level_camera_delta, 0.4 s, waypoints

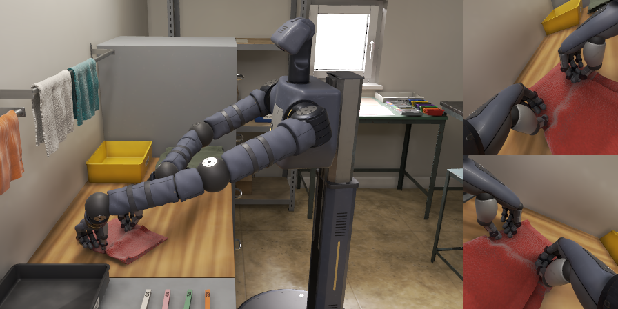R -320 710 1301, -10 98 -16, -96 -5 28, 0, tips 17 49 119, 20 57 124, 4 59 124, -12 58 122, -28 59 109. L -384 711 1199, 9 98 15, 67 5 -74, 11, tips 16 -36 124, 21 -63 126, 4 -61 125, -12 -64 121, -27 -64 110. Base. Camera 731, 0 33 94, 100 -1 0

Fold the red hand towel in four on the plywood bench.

R499503500500500500500t500498502i500497499m500496499r500497500l500498500 L500505500500500500491t501492497i500509497m500502499r500509500l500508500 B500500500
